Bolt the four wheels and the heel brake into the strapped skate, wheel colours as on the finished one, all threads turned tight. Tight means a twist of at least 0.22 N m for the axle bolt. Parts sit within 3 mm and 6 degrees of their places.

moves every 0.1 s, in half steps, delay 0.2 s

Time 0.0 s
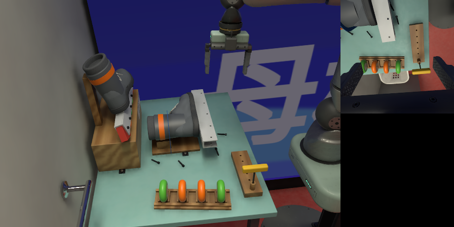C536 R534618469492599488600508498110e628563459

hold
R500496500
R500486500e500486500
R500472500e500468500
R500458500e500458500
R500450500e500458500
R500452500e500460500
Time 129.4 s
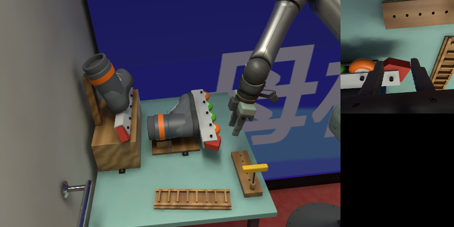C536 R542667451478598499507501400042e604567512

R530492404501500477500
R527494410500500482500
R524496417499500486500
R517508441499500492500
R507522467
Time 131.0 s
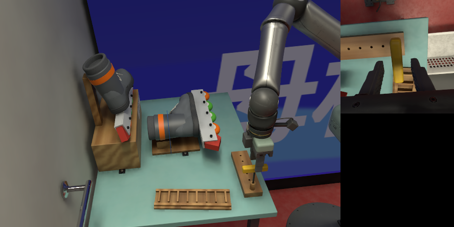C536 R552675419500600500507500400042e585576493

R500544500
R500536500
R500528500
hold
R500504500
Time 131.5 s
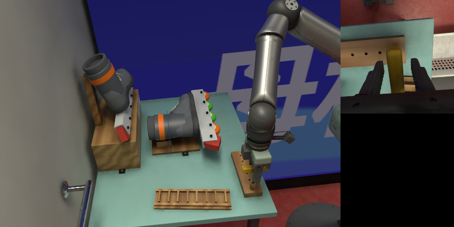C536 R552685419500600500507500400042e581580491

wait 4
R499500502
hold
hold
hold
R500498500500502500460
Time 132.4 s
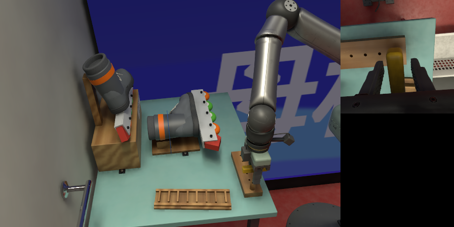C536 R551686419500600500507500400042e581581491

R500498500500502500460
R500500500500500500470
hold
R500490500
R500470500
R500444500e518478513
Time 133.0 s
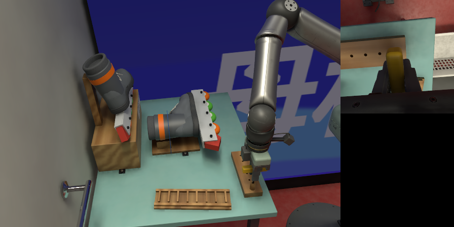C536 R551686419500600500506500400017e581580491

R500424500
R490422515500512500500
R472432539500532500500
R459448560498546499500
R450462570500552500500
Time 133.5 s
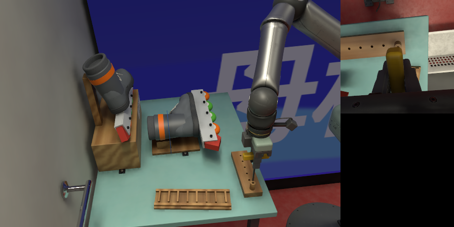C536 R550668421499600500499500400017e589571495

R446470575501554498500e523490525
R445472576501556498500e519494521
R445470576500556500500e517492517
R446468572502556501500e515492513
R449472572502552501500
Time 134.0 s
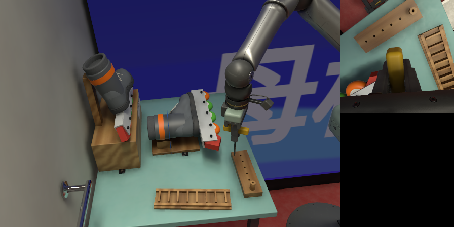C536 R535658441501600500450500414017e596568502

R451476569500544500500
R460486555500532500500
R473502537502516501500
R486510519
hold
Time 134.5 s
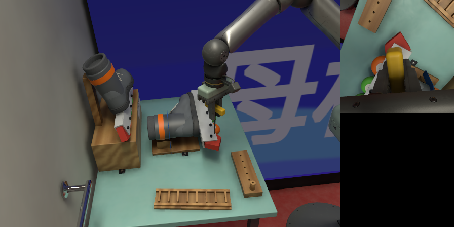C536 R523652459500600500420500441017e597568504

hold
hold
hold
R500500500500456500500
R500500500500412500500
R500500500498398499500e491534529
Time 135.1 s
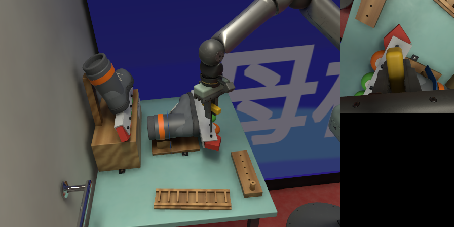C536 R521653460500600500422500437017e596569505

R500502500498402499500
R500512500500426500500
R500520500500454500500
R500520500500478500500
R500514500
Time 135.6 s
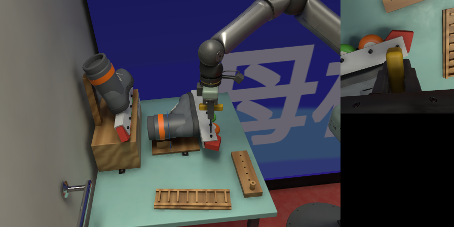C536 R522655460500600500493500400017e594577511

R501508498
R500504500500500500500
hold
hold
R500502500500544500500e502492494
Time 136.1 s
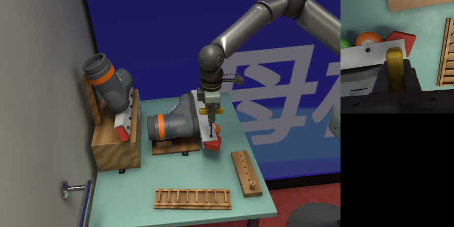C536 R522658460500600500499500400017e593578511

R500502500500588500500
R500502500500604500500
R501502498502604501500e505472476
R501502498502604501500
R500502500500604500500
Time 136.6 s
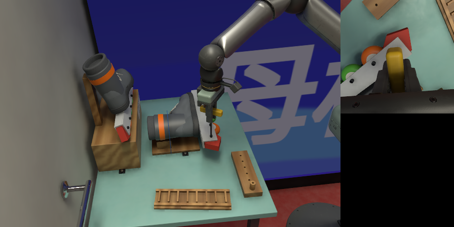C536 R522658460500600500433500426017e595572507

R500502500500604500500
R500502500500604500500
R500502500500604500500e504480471
R500502500500604500500
R500502500500604500500
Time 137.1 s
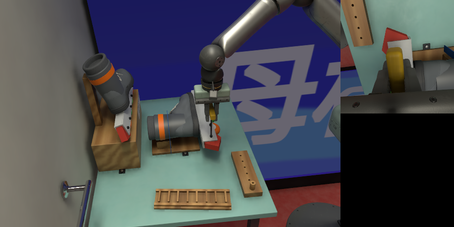C536 R522658460500600500401500517017e597564498

R498502499501604498500
R498502499501602498500
R499502502500604500500e502484473
R499502502500604500500
R499502502500604500500
